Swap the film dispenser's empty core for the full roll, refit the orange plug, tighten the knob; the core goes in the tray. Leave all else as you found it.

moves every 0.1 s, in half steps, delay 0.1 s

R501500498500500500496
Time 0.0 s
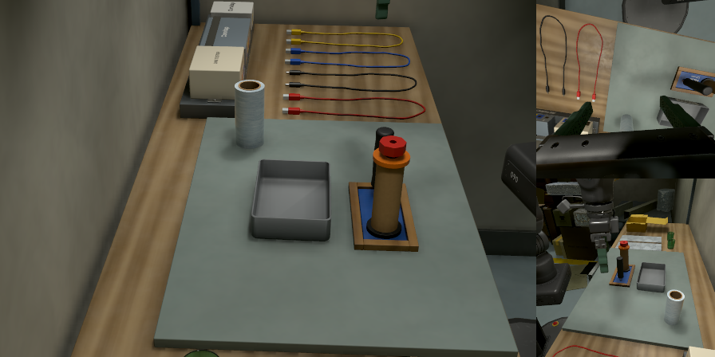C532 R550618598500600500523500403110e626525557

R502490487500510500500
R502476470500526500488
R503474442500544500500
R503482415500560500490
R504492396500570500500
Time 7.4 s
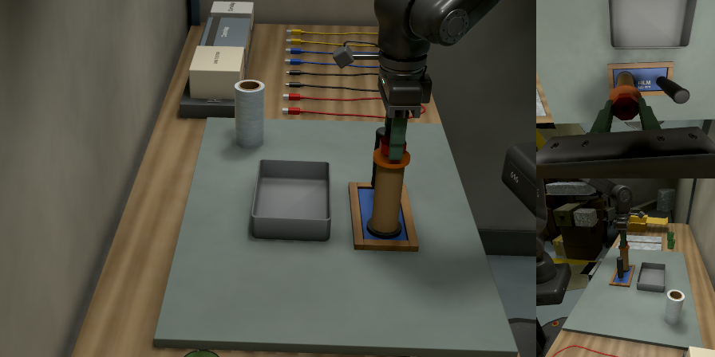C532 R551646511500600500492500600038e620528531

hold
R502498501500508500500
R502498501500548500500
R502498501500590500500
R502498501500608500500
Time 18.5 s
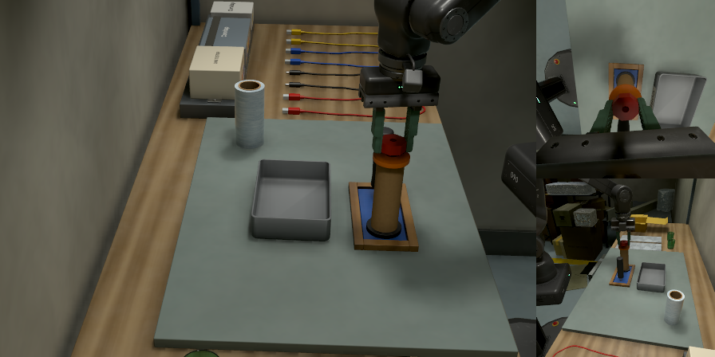C532 R551646512500600500402500480038e620528532

R502500501500388500500
R502500501500388500500
R502500501500388500500
R502500501502386501500
R502500501502386501500
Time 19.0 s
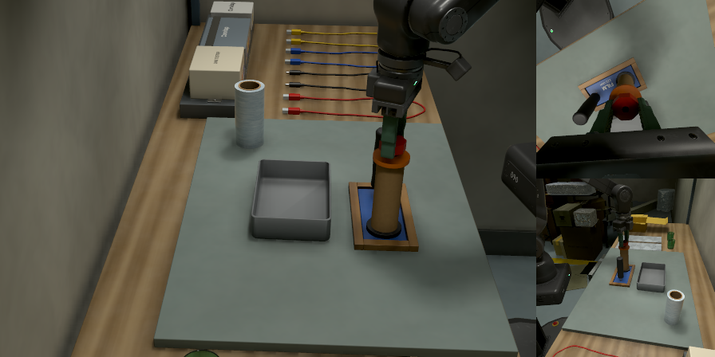C532 R551646512500600500469500405038e620528532

R502500501500388500500
R502500501500388500500
R502500501502388501500
R502500501500388500500
R502500501500388500500
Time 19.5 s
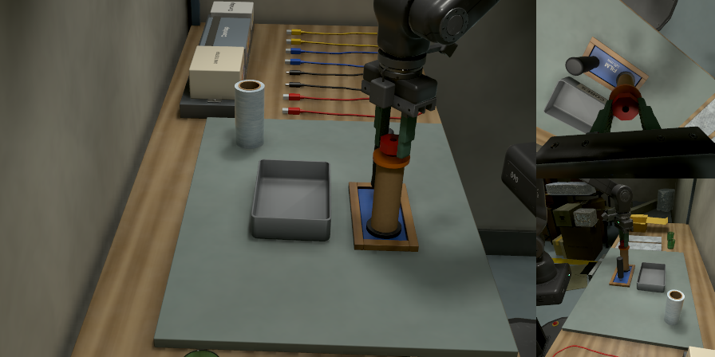C532 R551646511500600500568500427038e620528532

R502500501500388500500
R502500501500388500500
R502500501500386500500
R502500501500386500500
R502500501500388500500
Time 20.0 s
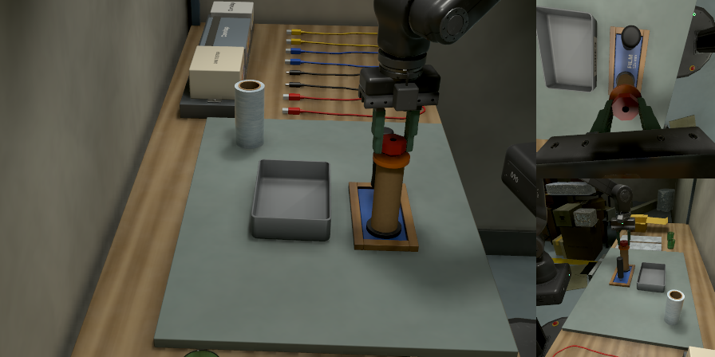C532 R551646511500600500597500524038e620528531

R502500501500388500500
R502500501500388500500
R502500501500388500500
R502500501500388500500
R502500501500394500515
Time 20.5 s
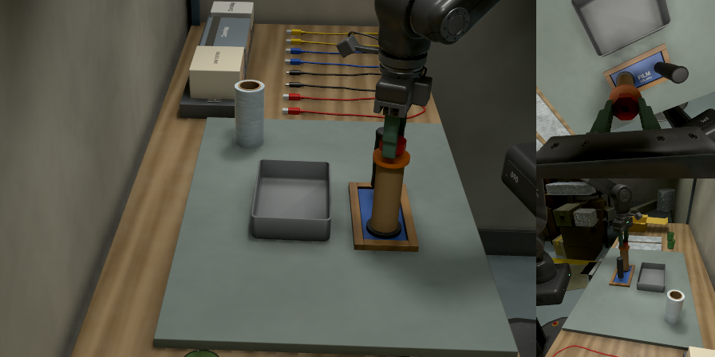C532 R551646511500600500528500596038e620528532

R502500501500434500500
R502500501500476500500
hold
R500498500500508500500
R500498500500548500500
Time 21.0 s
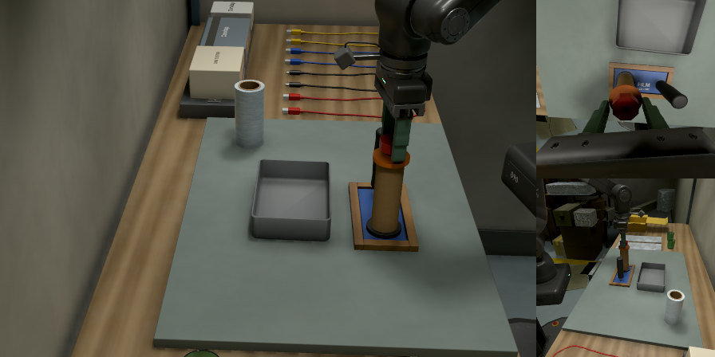C532 R551646511500600500488500599053e620528532

R502498501500590500500
R502500501500610500500
R502500501499612502500
R502498501499612502500
R502498501500612500500
